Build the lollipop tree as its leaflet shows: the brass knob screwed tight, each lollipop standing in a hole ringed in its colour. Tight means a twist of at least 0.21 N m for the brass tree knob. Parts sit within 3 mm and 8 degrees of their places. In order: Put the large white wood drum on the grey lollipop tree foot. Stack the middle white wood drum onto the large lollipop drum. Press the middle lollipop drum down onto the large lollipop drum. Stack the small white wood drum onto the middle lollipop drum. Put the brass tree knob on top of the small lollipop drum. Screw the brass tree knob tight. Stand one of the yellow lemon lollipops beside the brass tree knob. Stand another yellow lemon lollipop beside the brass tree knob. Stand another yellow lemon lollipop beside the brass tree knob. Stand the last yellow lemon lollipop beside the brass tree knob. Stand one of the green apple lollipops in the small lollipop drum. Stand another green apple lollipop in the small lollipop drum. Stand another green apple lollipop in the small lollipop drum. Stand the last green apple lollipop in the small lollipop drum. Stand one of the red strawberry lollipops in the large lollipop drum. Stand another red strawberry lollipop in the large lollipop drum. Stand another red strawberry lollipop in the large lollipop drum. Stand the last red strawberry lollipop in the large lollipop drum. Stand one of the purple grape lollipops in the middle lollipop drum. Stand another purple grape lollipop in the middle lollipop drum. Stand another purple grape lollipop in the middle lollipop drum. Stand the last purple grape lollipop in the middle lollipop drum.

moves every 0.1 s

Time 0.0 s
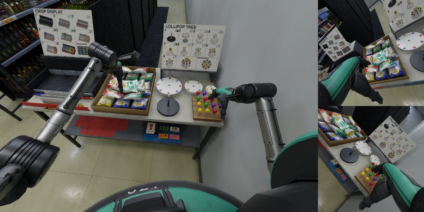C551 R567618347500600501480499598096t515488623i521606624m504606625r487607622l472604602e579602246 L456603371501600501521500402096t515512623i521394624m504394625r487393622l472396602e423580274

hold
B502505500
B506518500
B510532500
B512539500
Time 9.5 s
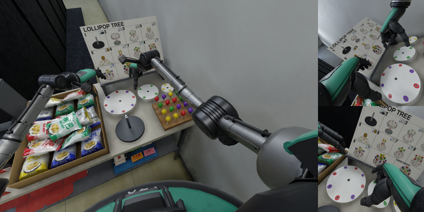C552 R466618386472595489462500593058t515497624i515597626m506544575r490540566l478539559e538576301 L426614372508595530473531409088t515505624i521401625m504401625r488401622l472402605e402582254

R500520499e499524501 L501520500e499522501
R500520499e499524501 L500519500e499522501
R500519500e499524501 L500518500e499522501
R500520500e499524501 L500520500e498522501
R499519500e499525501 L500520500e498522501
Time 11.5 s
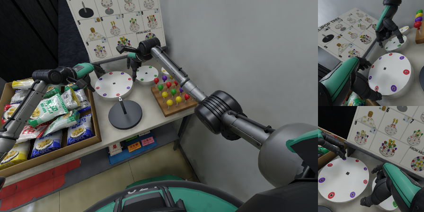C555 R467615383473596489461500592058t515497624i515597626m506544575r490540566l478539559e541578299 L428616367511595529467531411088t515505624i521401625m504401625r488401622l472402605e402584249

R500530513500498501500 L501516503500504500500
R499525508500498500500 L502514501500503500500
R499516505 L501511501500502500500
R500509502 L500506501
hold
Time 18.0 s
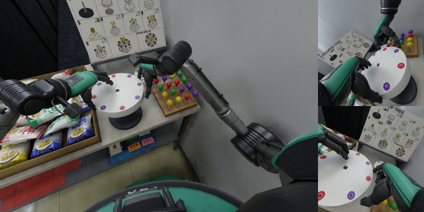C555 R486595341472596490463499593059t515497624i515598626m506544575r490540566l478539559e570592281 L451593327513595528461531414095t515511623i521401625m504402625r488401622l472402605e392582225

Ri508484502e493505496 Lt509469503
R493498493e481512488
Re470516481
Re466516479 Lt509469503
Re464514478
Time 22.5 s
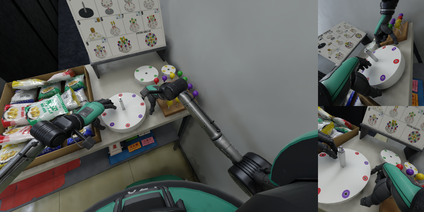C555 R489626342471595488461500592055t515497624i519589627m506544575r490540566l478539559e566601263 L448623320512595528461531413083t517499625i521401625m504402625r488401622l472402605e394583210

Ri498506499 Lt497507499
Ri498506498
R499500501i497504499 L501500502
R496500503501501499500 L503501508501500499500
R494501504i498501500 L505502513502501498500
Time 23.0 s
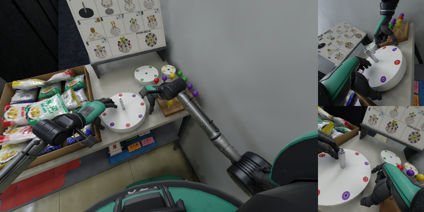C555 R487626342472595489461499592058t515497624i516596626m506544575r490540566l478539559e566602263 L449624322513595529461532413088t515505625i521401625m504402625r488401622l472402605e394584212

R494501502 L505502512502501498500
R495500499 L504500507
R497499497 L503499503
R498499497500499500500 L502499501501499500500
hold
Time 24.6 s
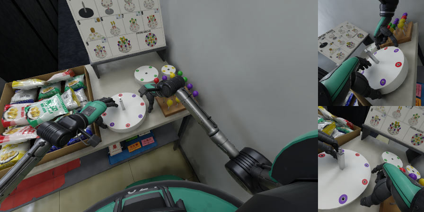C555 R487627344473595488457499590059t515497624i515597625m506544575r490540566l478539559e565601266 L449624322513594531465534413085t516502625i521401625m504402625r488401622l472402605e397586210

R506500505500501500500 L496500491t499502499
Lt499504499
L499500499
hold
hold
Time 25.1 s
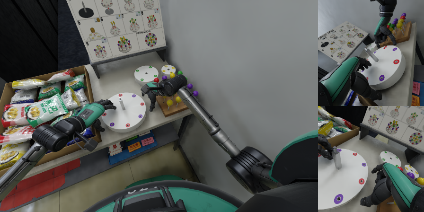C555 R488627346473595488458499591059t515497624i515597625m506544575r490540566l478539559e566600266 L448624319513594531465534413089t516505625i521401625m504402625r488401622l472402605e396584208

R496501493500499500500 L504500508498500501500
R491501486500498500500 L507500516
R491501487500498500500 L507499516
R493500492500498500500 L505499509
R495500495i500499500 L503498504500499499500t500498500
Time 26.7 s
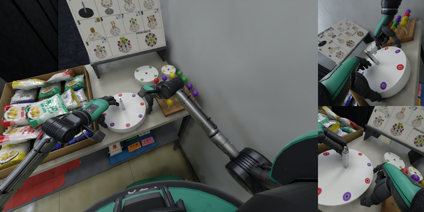C555 R485627343474596487453499588058t515497624i515596625m506544575r490540566l478539559e565601266 L451624324511595529468531410090t514506624i521401625m504402625r488401622l472402605e400589213

R503500504499498501500 L497499490t505485502
R505500505 L496499490
R505500505500500500500i503497501 L496499491500500500500
R504500503i502499500 L498499494t502498501
Ri497503499 Lt500505500
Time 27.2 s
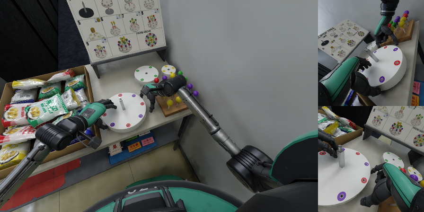C555 R488627345474596486453499588056t515497624i521592627m506544575r490540566l478539559e566600267 L449624320511595530469532411076t518493626i521401625m504402625r488401622l472402605e398587208

Ri495505498 Lt498510499
Ri495504499 Lt497510498
R500497500 L500498500
R500489500 L500488500
R501479502 L501477501
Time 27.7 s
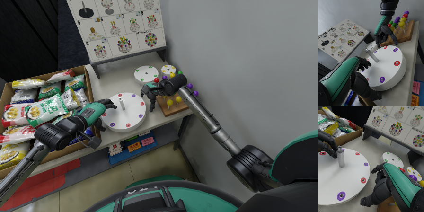C555 R488626345474595486452499588058t515497624i515597626m506544575r490540566l478539559e566600268 L449622320511595530469532410088t515504624i521401625m504402625r488401622l472402605e398587208

R503470509 L504466510
R505467516 L507464522t500496500i500503500m500503500r500503500l501504502
R507475525500504500500 L512477537t500494500i500505500m500505500r500505500
R510485531500509500500 L516494549i500505500m500505500r500505500
R512490538500512500500 L518504554501500499500t500496500i500501500m500501500
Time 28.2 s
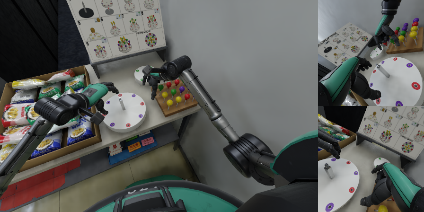C555 R491613355473595488458499591058t515497624i515597626m506544575r490540566l478539559e564596276 L454610334511595529469531410078t515499624i521406625m504406625r488405621l473405607e402590226

R514491543500512500500 L518507554t500490501i500505501m500503500
R515491547500511500500 L518508553t500501500i500501500m500501500r500501500l500502501
R516490548500511500500 L518508553502501500500
R515491547501513500500 L518508553l500501501
R514495546501514499500 L518508553502500500500t500502500l500499500
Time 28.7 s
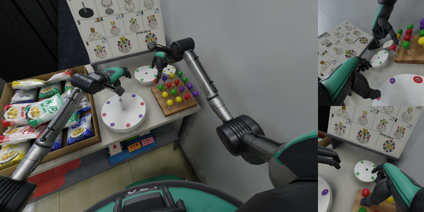C555 R499608379470595494478500598058t515497624i515597626m506544575r490540566l478539559e559589288 L463614362512595530468533411076t515498624i521408626m504408625r488407621l473407608e415591250

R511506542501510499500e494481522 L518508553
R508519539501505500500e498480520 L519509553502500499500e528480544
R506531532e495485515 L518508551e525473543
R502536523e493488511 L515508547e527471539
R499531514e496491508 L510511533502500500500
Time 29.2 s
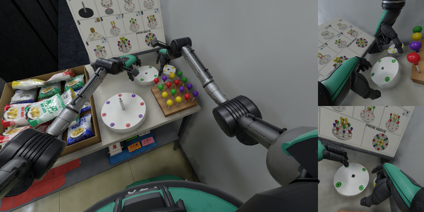C555 R502618397470595496487500599058t515497624i515597626m506544575r490540566l478539559e555580298 L473618389512594531467534412077t515499625i521408625m504407625r488407621l473406607e430580273

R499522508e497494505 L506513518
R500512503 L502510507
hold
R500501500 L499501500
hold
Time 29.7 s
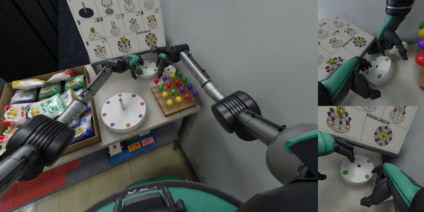C555 R502625400470595497487499599058t515497624i515597626m506544575r490540566l478539559e554578300 L474622394512594533467535412077t515499625i521408625m504407625r488407621l473406607e435576278

hold
hold
hold
R496495500501501499500 L492499496
R490492500501502499500 L483499492
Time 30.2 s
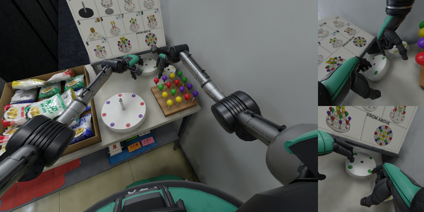C555 R501624400471596498488499599058t515497624i515597626m506544575r490540566l478539559e554578299 L473622394512594533467535412077t515499625i521408625m504407625r488407621l473406607e434577277

R479493500502503499500 L473499488
R472498500503504498500 L468498486
R469500500503504497500 L465497485
R472501501503503497500 L468498486
R481501501502502499500 L475499489500500500500
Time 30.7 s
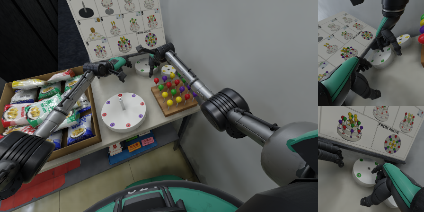C555 R489623401474597503494495600058t515497624i515597626m506544575r490540566l478539559e545576300 L458621387512594533467535412077t515499625i521408625m504407625r488407621l473406607e422581269

R490503500501502499500 L483499493
R497502500 L491500496
R499501500 L497499498
hold
hold
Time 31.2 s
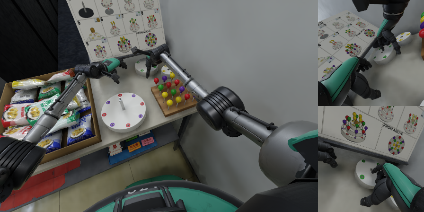C555 R486624401475597504495494600058t515497624i515597626m506544575r490540566l478539559e542575300 L452621385512594533468535412077t515499625i521408625m504407625r488407621l473406607e418581266

L500500500
hold
R500500501
R499502506503500501500
R497503511506500501500
R497504512506501501500
R498504509505501500500
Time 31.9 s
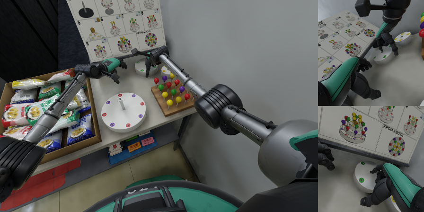C555 R485626405474596510496488599058t515497624i515597626m506544575r490540566l478539559e540573301 L453621385512594533468535412077t515499625i521408625m504407625r488407621l473406607e418581267

R499504505
R500505502502500500500
R500505501
R500505500
R500503500
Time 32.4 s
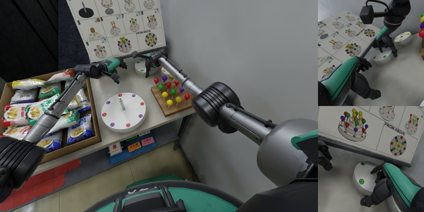C555 R485628406474596513496485599058t515497624i515597626m506544575r490540566l478539559e538572302 L453621385512594533468535412077t515499625i521408625m504407625r488407621l473406607e418581267

hold
hold
R500501494
R500501487
R500501483
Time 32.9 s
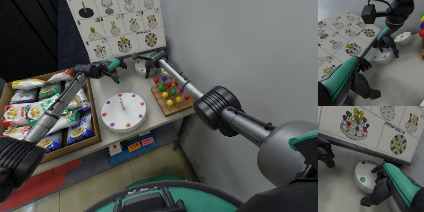C555 R485628404474596514496485599059t515497624i515599625m506544575r490540566l478539559e541576300 L453621385512594533468535412077t515499625i521408625m504407625r488407621l473406607e418581266

R500500482i499498500
R500501482i499497500
R500501483
R500501483
R500501483i500497501e511510491
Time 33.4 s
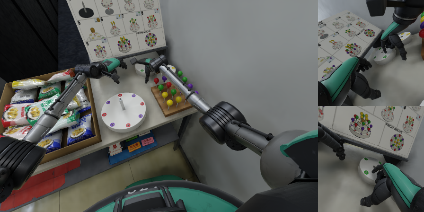C555 R485628395474596514496484599059t515497624i515598625m506544575r490540566l478539559e546584293 L453621385512594533468535412077t515499625i521408625m504407625r488407621l473406607e418581267

R500501483e514507494
R500502483i500496501e516505496
R500502485e514504497
R500502487e511503498
R500502492
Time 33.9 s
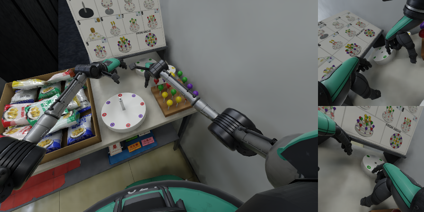C555 R485628387474595514496484599059t515497624i515598625m506544575r490540566l478539559e553587291 L453621385512594533468535412077t515499625i521408625m504407625r488407621l473406607e418581267

Ri501495501
hold
hold
R500497501 L497500499
R499492504499500499500i500494501 L493500497
R497492512500503495500i500499500 L490500496
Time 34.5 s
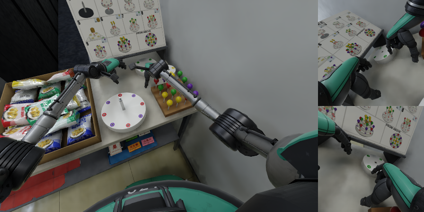C555 R485627387475596514496485599057t515497624i515593626m506544575r490540566l478539559e554587291 L451621384512594533468535412077t515499625i521408625m504407625r488407621l473406607e417581266

R496496518500507491500i500503499 L489499495
R495499524501509488500 L487500494
R494500526502509488500 L485500493
R496500520502507490500 L485500493
R498500512501505493500 L485499494
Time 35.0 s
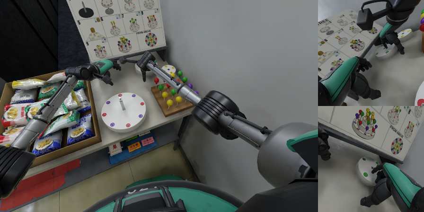C555 R483627398494598517507484598058t515497624i515596625m506544575r490540566l478539559e538576299 L444621381512594533468535412077t515499625i521408625m504407625r488407621l473406607e413582262

R500501506 L488499494
R499503503e495492504 L490499495
R500505501e499495504 L492500496
R500505501e500496502 L494500497
R500504500 L497500498
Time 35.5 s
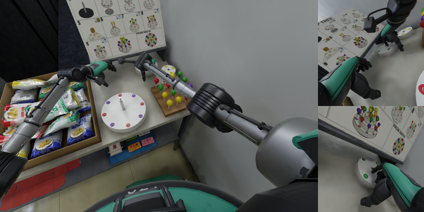C555 R483629400497598517508483598058t515497624i515596625m506544575r490540566l478539559e535572301 L439621379512594533468535412077t515499625i521408625m504407625r488407621l473406607e409582260

R501503499500500499500
Ri500500501 L500500501
R501502500
R501502499
R501503495
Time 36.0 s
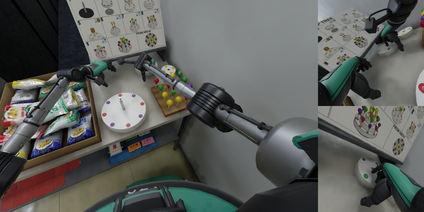C555 R483629400498598518508482598059t515497624i515597626m506544575r490540566l478539559e535572301 L439621379512594533468535412077t515499625i521408625m504407625r488407621l473406607e409582260

R501504489
R501504487
R501504487i500496501
R501504491i500494501
Ri500493501
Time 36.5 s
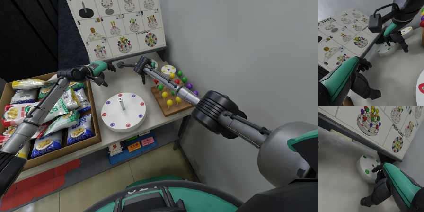C555 R483629395498598519508481598061t515497624i515602625m506544575r490540566l478539559e539577299 L439621379512594533468535412077t515499625i521408625m504407625r488407621l473406607e409582260

Ri500491501
R500503499i500491502
R500502499t500498500i500493502
R501498501t500497500
R501494504498499501500
R502495514498496501500i501495502
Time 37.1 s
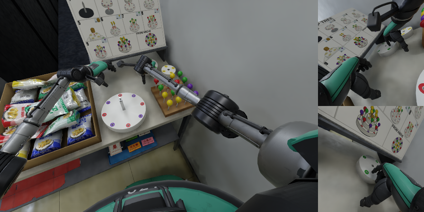C555 R483628396498598518508482598061t515494624i515596626m506544575r490540566l478539559e539576299 L439621379512594533468535412077t515499625i521408625m504407625r488407621l473406607e409582260

R503497523499493501500i500498501
R503499522499493501500i500503499
R503501516499495501500i500505499
R501503508i500506499
R501505503
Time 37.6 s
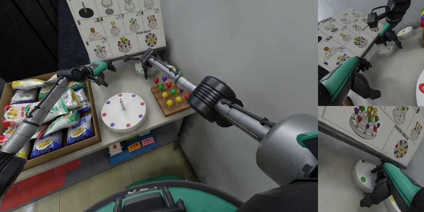C555 R484629404495599515499485599063t515494624i515600626m506544575r490540566l478539559e534568303 L439621379512594533468535412077t515499625i521408625m504407625r488407621l473406607e409582260

R500506501501500500500
R500506500e499496502
R501506500i500499500
hold
hold
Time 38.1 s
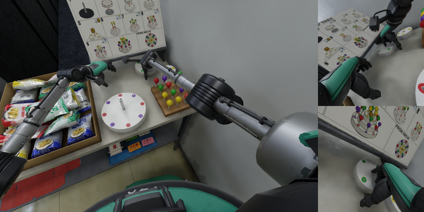C555 R484630406494598518499482598063t515494624i515599626m506544575r490540566l478539559e533567304 L439621379512594533468535412077t515499625i521408625m504407625r488407621l473406607e409582260

Ri501500499
R502505498i501501499
R502506495i501501498
R501507492i501501498
R501508489i501500498
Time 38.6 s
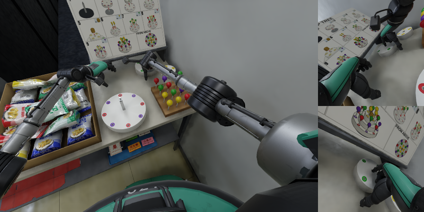C555 R484630404494598518499482598066t515494624i515605623m506544575r490540566l478539559e535569303 L439621379512594533468535412077t515499625i521408625m504407625r488407621l473406607e409582260

R501506488i501496501
R501505487i501492503
R501503487i500490504
R501502491i500491503
Ri500490503
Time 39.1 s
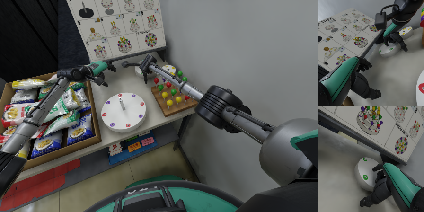C555 R484631399494598517499482598065t515494624i516604624m506544575r490540566l478539559e541574301 L439621379512594533468535412077t515499625i521408625m504407625r488407621l473406607e409582260

hold
Ri499490503
R500503497i499490503
R501503491i499490503
R501504484i500490502
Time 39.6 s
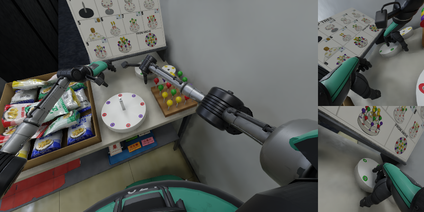C555 R484630397494598518499482598063t515494624i514600625m506544575r490540566l478539559e542575301 L439621379512594533468535412077t515499625i521408625m504407625r488407621l473406607e409582260

R501504480
R501505478i501492502
R501504478
R500504478
R500504480i500495501
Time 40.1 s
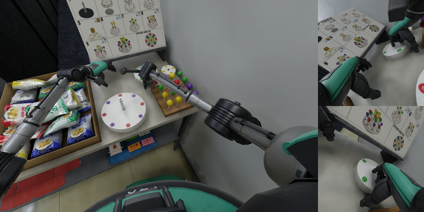C555 R484630387494598518499482598062t515494624i515597626m506544575r490540566l478539559e549582296 L439621379512594533468535412077t515499625i521408625m504407625r488407621l473406607e409582260

R501504483
R501504492i500497501
R501502500
R501498503
R501494503i501499500
